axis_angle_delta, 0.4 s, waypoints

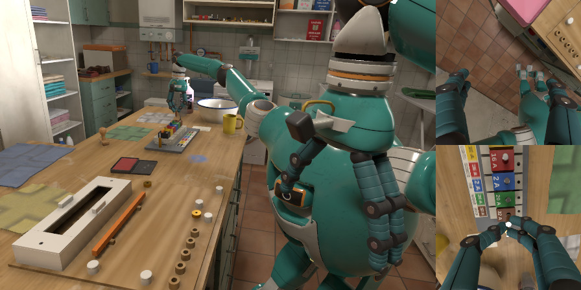R 161 -820 127, 6 0 -100, 78 -62 4, 0, tips 0 -10 145, 12 10 147, -12 4 145. L 370 295 292, 0 0 -100, 0 -100 0, 126, tips 0 75 145, 12 -74 147, -12 -74 147. Base. Camera 626 487 485, -44 -82 -36, -89 46 5

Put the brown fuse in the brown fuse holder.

right position: 0.0 -0.2 -1.1; rotation: -0.78 0.15 0.61 0.5; gripper: 0.1; thumb: 0.0 0.5 -0.3; index: 0.0 -0.6 -0.3; middle: 0.0 0.1 0.0
left position: 0.0 0.0 0.0; rotation: 0.18 0.98 -0.03 0.1
base: -0.1 0.0 0.0
